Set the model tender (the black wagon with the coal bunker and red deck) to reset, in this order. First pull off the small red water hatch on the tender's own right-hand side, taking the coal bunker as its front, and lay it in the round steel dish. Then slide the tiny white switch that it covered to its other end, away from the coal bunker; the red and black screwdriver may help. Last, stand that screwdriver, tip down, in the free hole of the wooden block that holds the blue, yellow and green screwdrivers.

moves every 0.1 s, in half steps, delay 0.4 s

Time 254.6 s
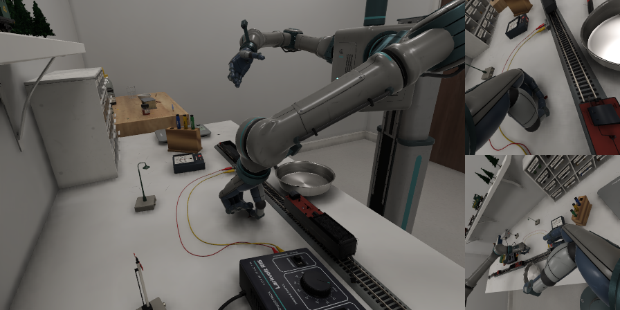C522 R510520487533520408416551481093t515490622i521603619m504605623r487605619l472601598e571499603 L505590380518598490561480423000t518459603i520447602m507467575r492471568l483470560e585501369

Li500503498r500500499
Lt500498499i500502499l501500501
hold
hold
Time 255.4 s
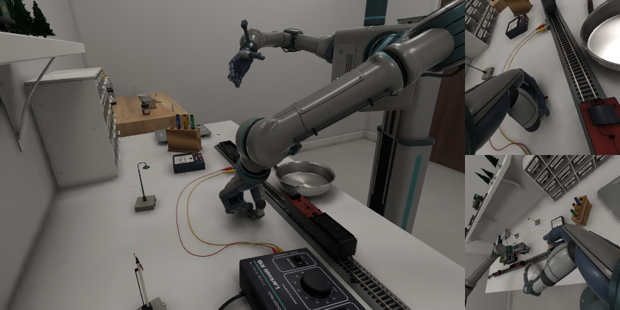C522 R510520487533520408416551481093t515490622i521603619m504605623r487605619l472601598e571499603 L505590380518598490561480423000t518459603i520447602m507466576r492471569l483469561e585501369

L500498500503500504500m500501499
L500498500502500502500
hold
L500498500m500500501l501500501
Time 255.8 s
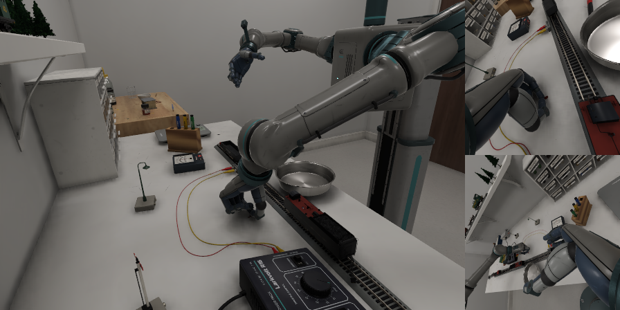C522 R510520487533520408416551481093t515490622i521603619m504605623r487605619l472601598e571499603 L505590380516598492561484423000t517459603i520447602m507466576r492471568l483469561e586502369

Li500503498m500499500
L500498500t501497499m500500499r500500497l501500500
L500496500t501496498i501504497m500500497l501500499
L500496500t501495497m500501496r500500496l501500498
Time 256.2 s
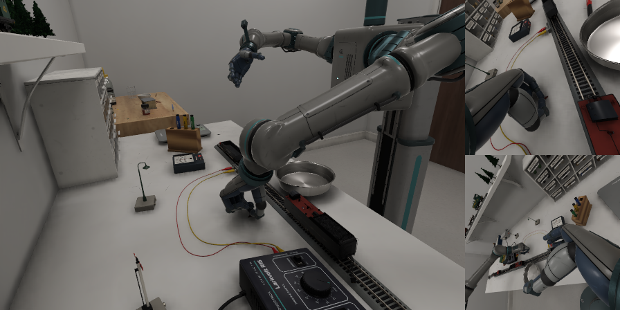C522 R510520487533520408416551481093t515490622i521603619m504605623r487605619l472601598e571499603 L505590380515599493561485422000t517458603i520447602m507467575r492471568l483469561e587503368

Lt501495497i501505497r500500496l501500498
Lt501497498i500503498m500501496r500500496l501500497
Lt500499500i499501499m500500499r500500498l501500500
Lt501500500m500499503r499499501l501500503
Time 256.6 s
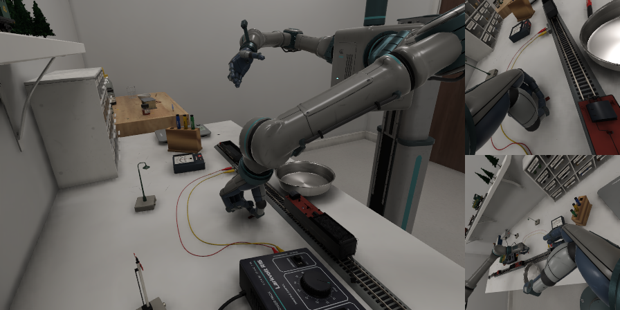C522 R510520487533520408416551481093t515490622i521603619m504605623r487605619l472601598e571499603 L505589380515599493561485422000t518458603i521448602m507467573r492471567l483469559e587502368

Lt500499500i500500499m500499506r499499503l501499505
Lt500499499m500499506r499499503l501499505
Lr500500502
Lm500499503r500500501l501500503
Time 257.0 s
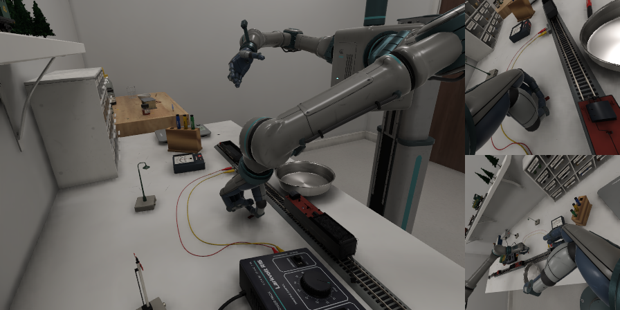C522 R510520487533520408416551481093t515490622i521603619m504605623r487605619l472601598e571499603 L505589380515599493561485422000t518459603i520447602m507468571r492471565l483470558e587502368

hold
L500498500502506500500t500502501i500499501m500499503r500500502l500500502
L500494502502512500500t500507502i499493502m500499503r499499503l500499506
L500492502502520500500t500509501i498490503m500499503r499498505l500499505
L500492500502526500500t500508502i498491502m500499503r499498504
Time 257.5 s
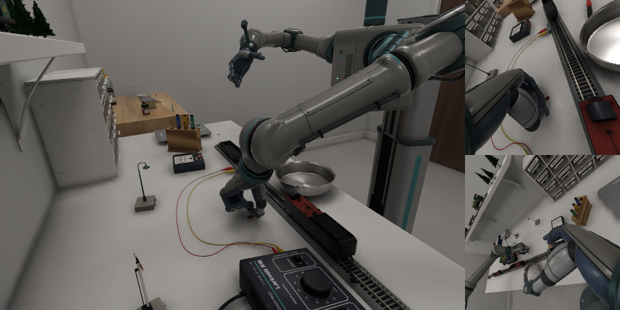C522 R510520487533520408416551481093t515490622i521603619m504605623r487605619l472601598e571499603 L505589380515599493561485422000t517459603i520446602m507466577r492470570l483469562e587502368

L500494500502532500500t500505501m499499503r500499503l500499502
L500496502504536499500t500502500m499499503l500499502
L500498502504536499500t500501499m500499503l500499502
L500500502504536499500m500499503r500500501l500499502
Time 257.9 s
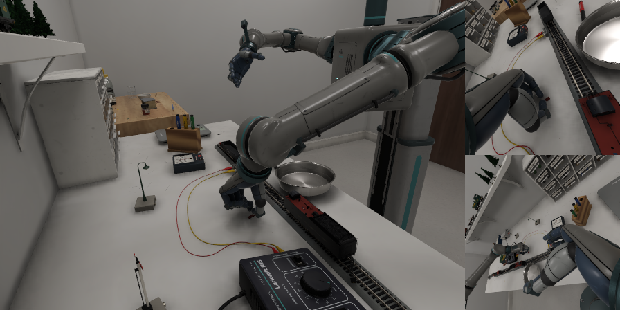C522 R510520487533520408416551481093t515490622i521603619m504605623r487605619l472601598e571499603 L505588380514599493554486417000t517464604i519441604m507465580r491469574l482469566e585502369

L500500502504536499500
L500500502502536500500m500500502
L498500500502536500500l500500501
L498500500504536497500m500500501
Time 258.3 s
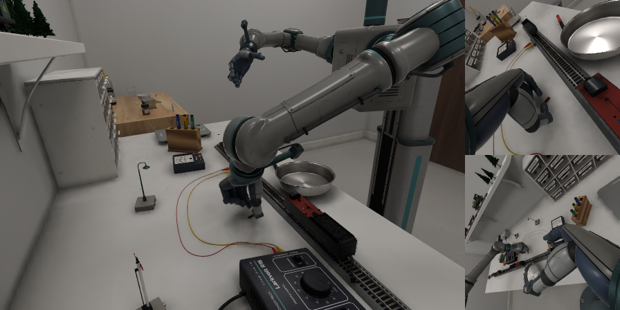C522 R510520487533520408416551482093t515490622i521603619m504605623r487605619l472601598e571499603 L505587380512599492528489405004t517469604i518436605m506464584r491468577l482468568e577501372

L500502502504536497500
L500502502502536500500
L500500502502536500500l501500501
L500500502504536499500
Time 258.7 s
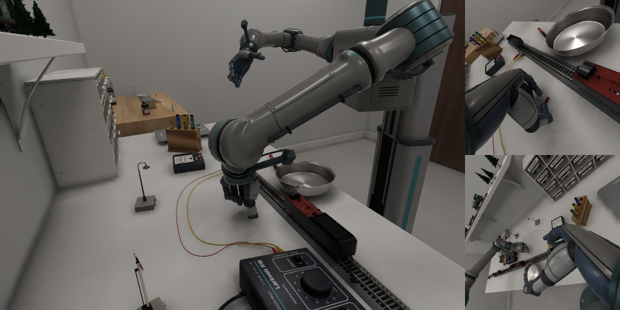C522 R510520487533520408416551482093t515490622i521603619m504605623r487605619l472601598e571499603 L505587380510599491504491401004t517469604i518436605m506464586r491468578l482467569e572501375

L500500500504536499500
L500500500502538500500l500500501
L500500502502538500500
L500502502502536498500
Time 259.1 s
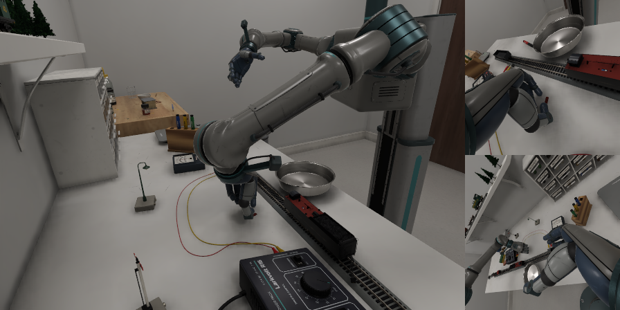C522 R510520487533520408416551481093t515490622i521603619m504605623r487605619l472601598e571499603 L505587381508599491473494404004t517469604i518436605m506464587r491468578l482468570e564502381

L500502500502532498500
L500504500502528500500
L500506500502524500500
L500506500502520500500
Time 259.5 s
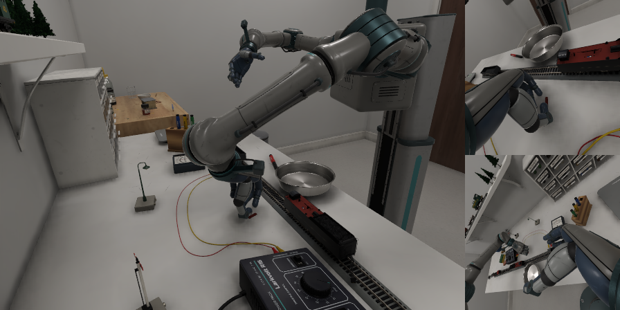C522 R510520487533520408416551481093t515490622i521603619m504605623r487605619l472601598e571499603 L505587381506599492447496415004t517469604i518436605m506464587r491468578l482468570e558503385

L500504500502516500500
L500502500500512500500
L500502500500506500500
hold
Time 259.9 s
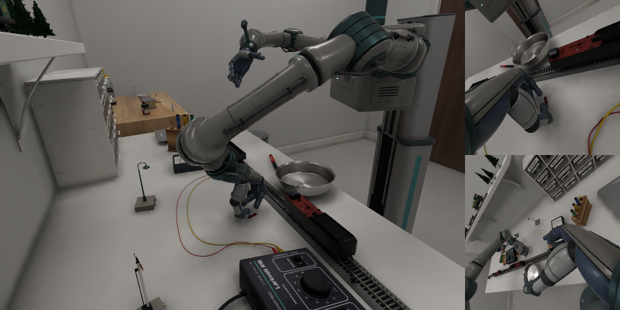C522 R510520487533520408416551481093t515490622i521603619m504605623r487605619l472601598e571499603 L505588381505600492431498428004t517469604i518436605m506464587r491468578l482468570e555503388

hold
hold
hold
L502500498
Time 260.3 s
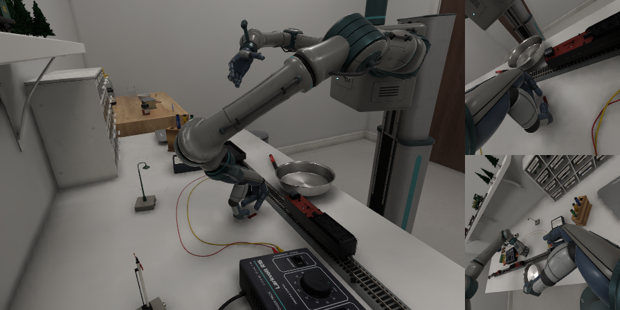C522 R510520487533520408416551481093t515490622i521603619m504605623r487605619l472601598e571499603 L505588381504600493426498433004t517469604i518436605m506464587r491468578l482468570e555504389

L503502493
L503504493
L503504495
L502504498
L500504500
hold
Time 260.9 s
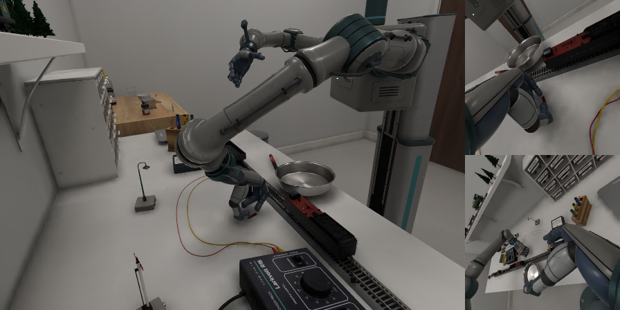C522 R510520487533520408416551481093t515490622i521603619m504605623r487605619l472601598e571499603 L505588380504600493426498433004t517469604i518436605m506464587r491468578l482468570e555504389

L500502500
L500504500
L500504500
L500504500
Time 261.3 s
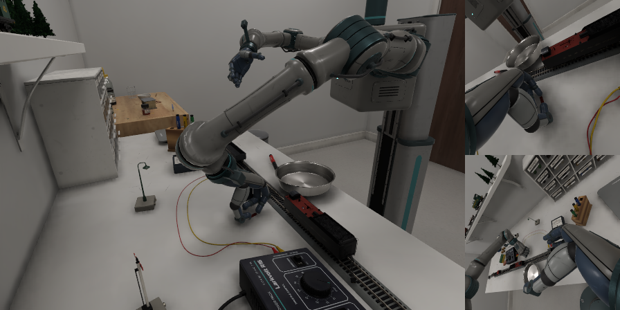C522 R510520487533520408416551481093t515490622i521603619m504605623r487605619l472601598e571499603 L505589380504600493426498433004t517469604i518436605m506464587r491468578l482468570e555504388

L500504500
L500500500
hold
hold
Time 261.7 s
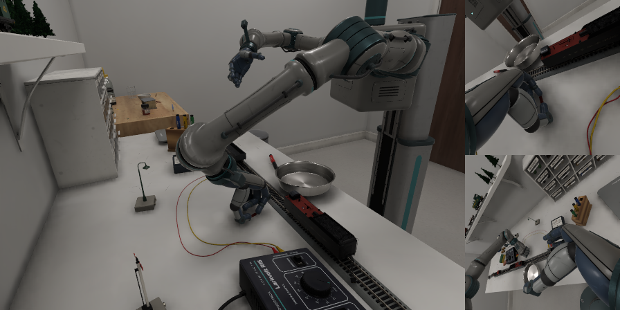C522 R510520487533520408416551481093t515490622i521603619m504605623r487605619l472601598e571499603 L505590380504600493426498433004t517469604i518436605m506464587r491468578l482468570e555505388

hold
hold
hold
hold
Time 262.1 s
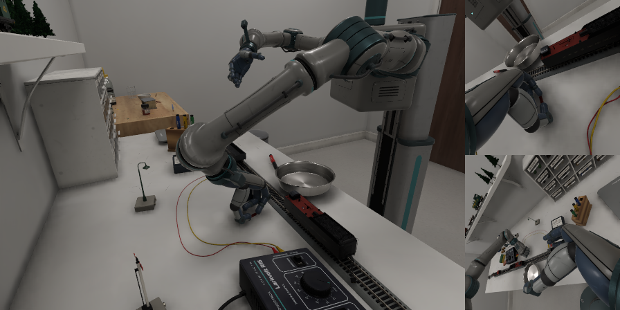C522 R510520487533520408416551481093t515490622i521603619m504605623r487605619l472601598e571499603 L505590380504600493426498433004t517469604i518436605m506464587r491468578l482468570e555505388

L500502500
hold
hold
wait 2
Li500499501
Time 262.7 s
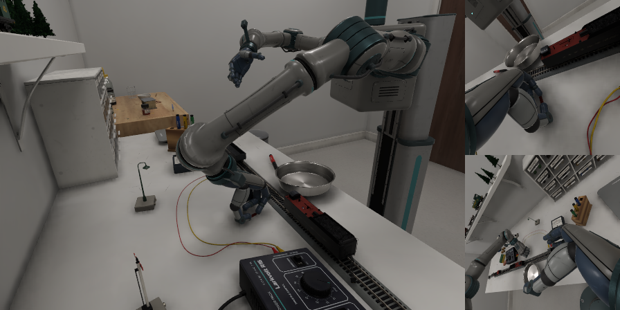C522 R510520487533520408416551481093t515490622i521603619m504605623r487605619l472601598e571499603 L505590380504600493426498433004t517469604i518436605m506464587r491468578l482468570e555505388

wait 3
L500500500
L498498498
hold
L498498498
L500500498
L500502500i500501499
L500504500
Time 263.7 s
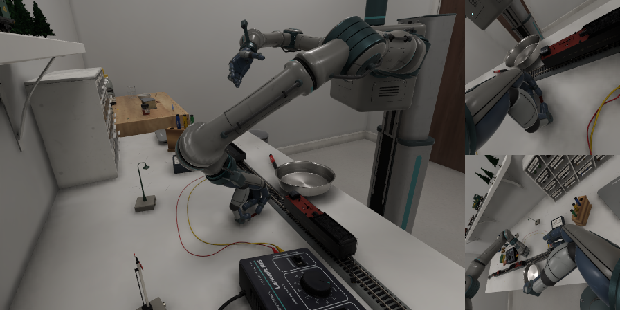C522 R510520487533520408416551481093t515490622i521603619m504605623r487605619l472601598e571499603 L505590380504600493426498433004t517469604i518435605m506464587r491468578l482468570e554505389

hold
L500502500
hold
hold
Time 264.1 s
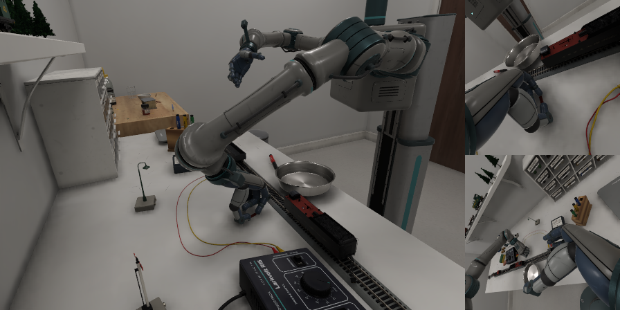C522 R510520487533520408416551481093t515490622i521603619m504605623r487605619l472601598e571499603 L505590379504600493426498433004t517469604i518435605m506464587r491468578l482468570e554505389

hold
Li499499501
hold
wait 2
L500498500
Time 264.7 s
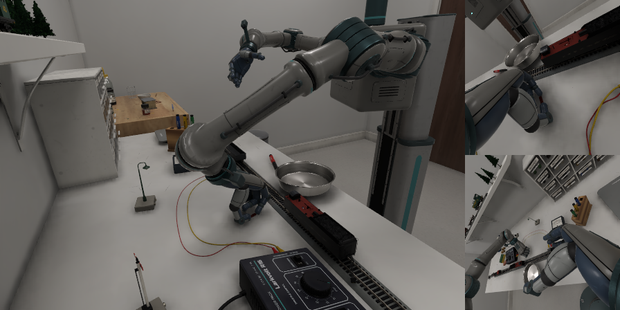C522 R510520487533520408416551481093t515490622i521603619m504605623r487605619l472601598e571499603 L505590379504600493426498433004t517469604i518436604m506464587r491468578l482468570e554505389

L500494500
L500494500
hold
Li500501499
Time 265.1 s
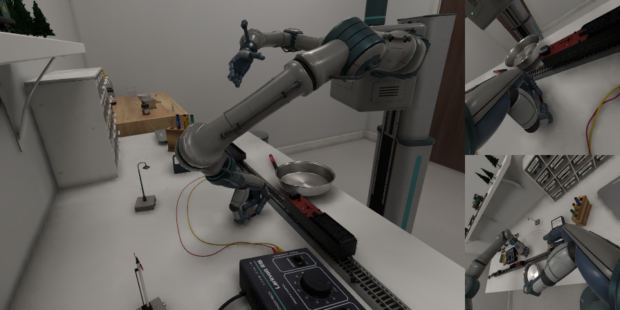C522 R510520487533520408416551481093t515490622i521603619m504605623r487605619l472601598e571499603 L505590380504600493426498433004t517469604i518435605m506464587r491468578l482468570e554505389

hold
Lt500503500i500498500
L498498498502500498500
L498498498503500495500
L498500498503502495500
hold
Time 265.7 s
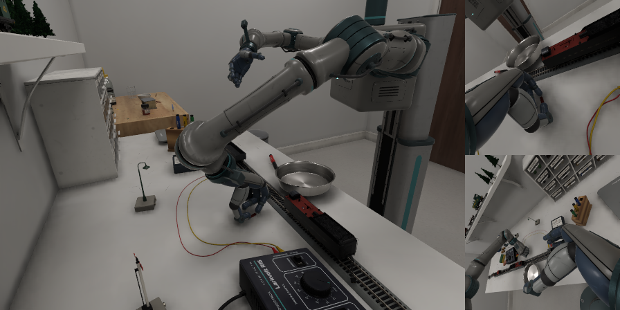C522 R510520487533520408416551481093t515490622i521603619m504605623r487605619l472601598e571499603 L505589379504600493426498433004t517469604i518436605m506464587r491468578l482468570e555504389

L500500500500500500500
hold
L500500500
hold
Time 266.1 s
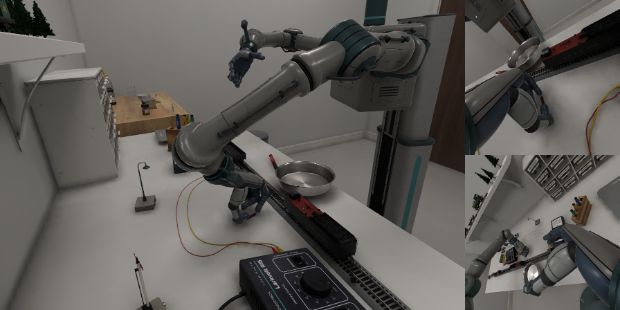C522 R510520487533520408416551482093t515490622i521603619m504605623r487605619l472601598e571499603 L505589379507600495426501433008t517472604i518433605m506464587r491468578l482468570e553506390

hold
L500504500
L500506500
hold
L500504500
L500504500
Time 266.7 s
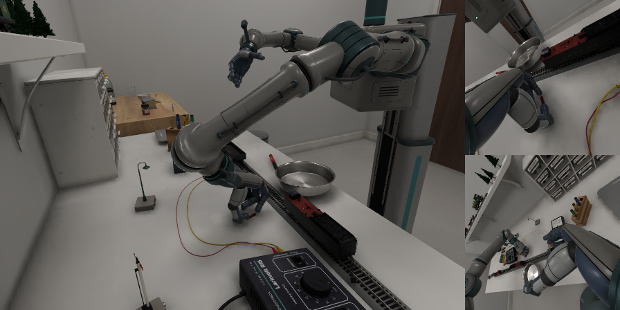C522 R510520487533520408416551481093t515490622i521603619m504605623r487605619l472601598e571499603 L505589379506600495426501433008t517472604i518433605m506464587r491468578l482468570e553506390

L500504500
hold
Li499499500
hold
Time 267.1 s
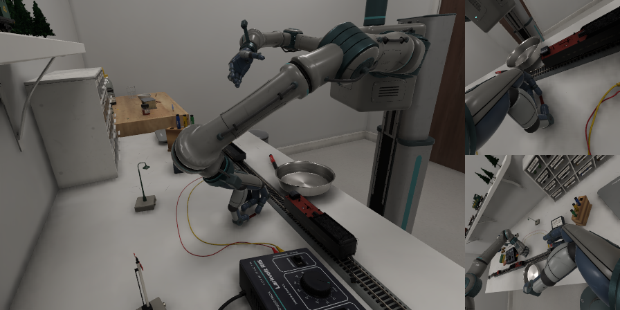C522 R510520487533520408416551481093t515490622i521603619m504605623r487605619l472601598e571499603 L505590379506600495426501433008t517472604i518433605m506464587r491468578l482468570e552507390

hold
Li499498501
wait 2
Lt500495500i500504500
L500504500
hold
L500504500498500502500t500501500i500500501
Lt500500499i500502500m500501498r500501498l501500499
Lm500502496r500501496l501501497
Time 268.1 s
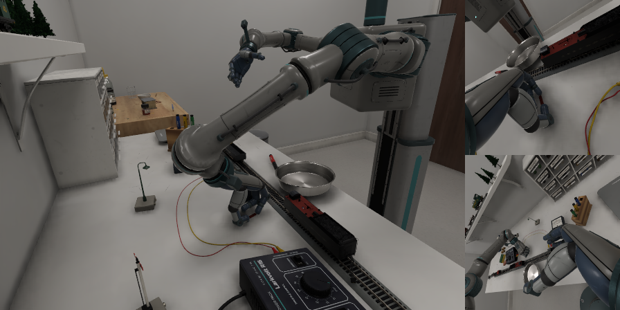C522 R510520487533520408416551481093t515490622i521603619m504605623r487605619l472601598e571499603 L505590379507600495426501433005t517470604i518435605m506464587r491468578l482468570e552507391

Li500502500m500502496l501501496
Lt500498500i500502500m500502496r500501496l501501496
Lm500501496r500501496l501500497
Lt500498500i500501500r500501496l501500498
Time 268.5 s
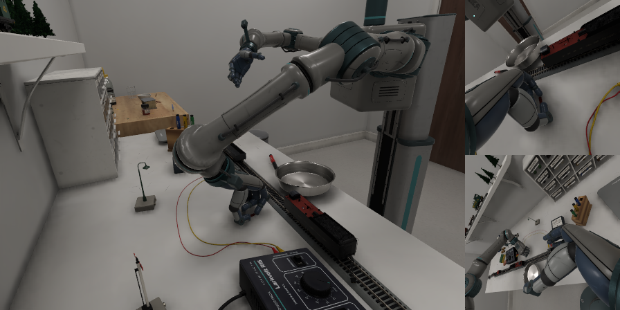C522 R510520487533520408416551481093t515490622i521603619m504605623r487605619l472601598e571499603 L505590379506600494426500433002t517468603i518438604m506464586r491468578l482468570e553507390

Lt500498500i500501500m500500497r500501496
L500500500i500502500l501500499
Lt500498500
hold
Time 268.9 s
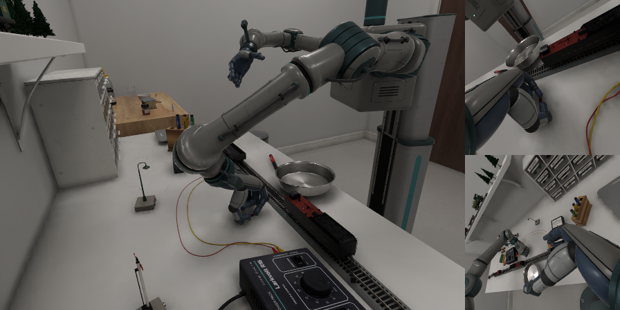C522 R510520487533520408416551481093t515490622i521603619m504605623r487605619l472601598e571499603 L505590379506600494426500433000t517466603i519440603m507466581r492470574l482469565e553507390

Lt500498500i500502500
Li500502499
Lt500498500
Lt500498500i500502499
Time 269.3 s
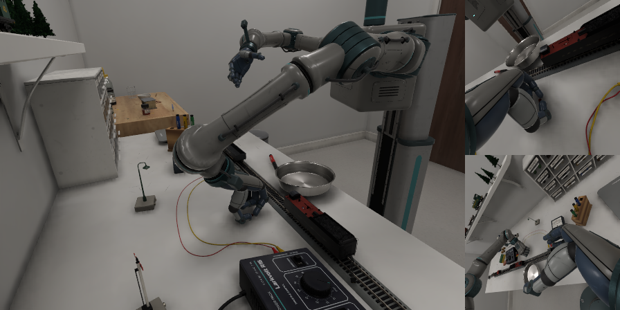C522 R510520487533520408416551481093t515490622i521603619m504605623r487605619l472601598e571499603 L505590379506600494426500433000t517463603i519442603m507466578r492470571l483469563e553507390

L500498500t500506501i499493502m500499504r500499503l500499504
L500488500
L500484500
L500488500m500499503r499499503l500499502
Lm500499503r499499503l500499502
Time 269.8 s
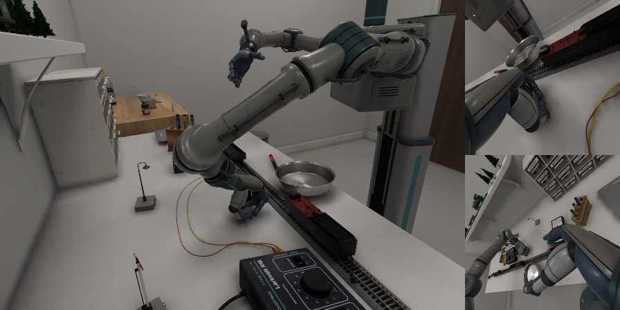C522 R510520487533520408416551481093t515490622i521603619m504605623r487605619l472601598e571499603 L505590379505600494426500433000t517461603i519444602m507466578r492470571l483469563e553506390

Ll500499502
Lm499499503r500500502l500499502
L500496502t500508500i499492501
L506482509505504503500t498520506i497481505
